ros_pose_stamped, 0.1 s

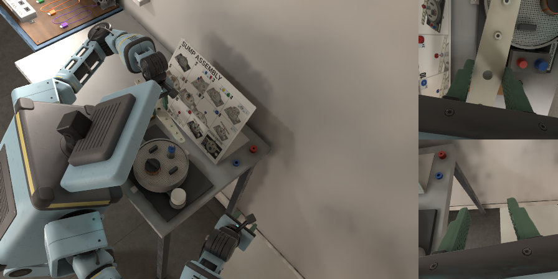R 562 -325 1037, 67 37 -64, 49 -87 1, 52. L 437 171 1036, 5 -17 -99, -97 -23 -1, 39. Base. Camera 143 -669 2271, 29 45 -84, 92 -37 12
right_pose: {position: {x: 0.5619, y: -0.3253, z: 1.0365}, orientation: {x: -0.877, y: -0.232, z: -0.408, w: 0.104}}
right_gripper: {position: 0.0518}
left_pose: {position: {x: 0.4368, y: 0.1713, z: 1.0363}, orientation: {x: 0.780, y: -0.620, z: 0.070, w: 0.051}}
left_gripper: {position: 0.0391}
base: {forward: 0.0000, left: 0.0000, turn_left: 0.000}

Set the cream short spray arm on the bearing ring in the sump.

right_pose: {position: {x: 0.5618, y: -0.3253, z: 1.0375}, orientation: {x: -0.876, y: -0.232, z: -0.409, w: 0.104}}
left_pose: {position: {x: 0.4438, y: 0.1174, z: 1.0388}, orientation: {x: 0.798, y: -0.596, z: 0.074, w: 0.052}}
left_gripper: {position: 0.0291}
base: {forward: -0.0001, left: -0.0001, turn_left: 0.000}
